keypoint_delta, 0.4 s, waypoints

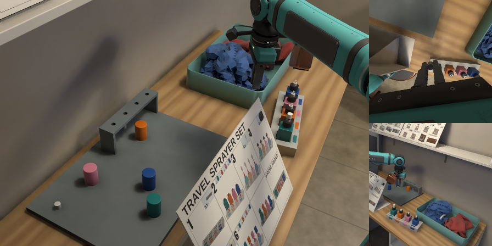R 225 580 902, -1 100 -1, -4 1 100, 14. Base. Camera 824, 3 63 78, 100 -5 0

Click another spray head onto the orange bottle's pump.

R609540560503499507503499496 B500500500
